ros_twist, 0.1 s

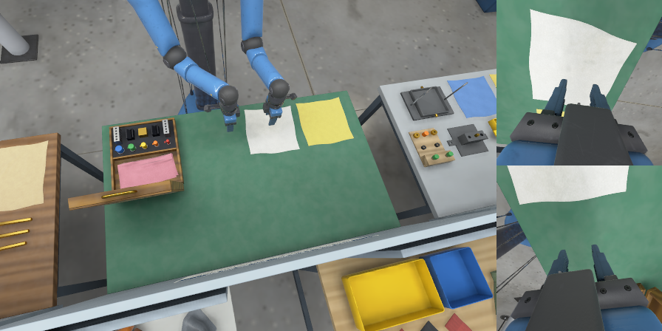R 469 61 108, 0 1 -100, 100 1 0, 47. L 467 261 106, 0 0 -100, -100 0 0, 47. Base. Camera 1042 -45 1166, -32 14 -94, 20 98 7

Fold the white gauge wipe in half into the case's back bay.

right_twist: {linear: {x: 0.000, y: 0.000, z: 0.000}, angular: {x: 0.00, y: 0.00, z: 0.00}}
right_gripper: {position: 0.047}
left_twist: {linear: {x: 0.000, y: 0.000, z: 0.000}, angular: {x: 0.00, y: 0.00, z: 0.00}}
left_gripper: {position: 0.047}
cmd_vel: {linear: {x: -0.005, y: 0.218}, angular: {z: 0.01}}
